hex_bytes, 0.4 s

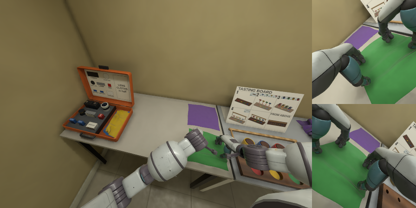R 421 692 273, 0 100 0, 12 0 99, 61, tips 21 17 153, 30 99 154, 6 99 154. L 261 697 325, -1 100 0, -45 0 -89, 61, tips 21 -17 154, 30 -99 155, 6 -99 155. Base. Head -5 45. Camera 1523, 0 71 71, 100 0 0

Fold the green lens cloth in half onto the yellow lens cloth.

80280581F8008008007AF8008008008008008008008008008037FB81A7FF80081E7BA800800800800800800800800800800800800800800
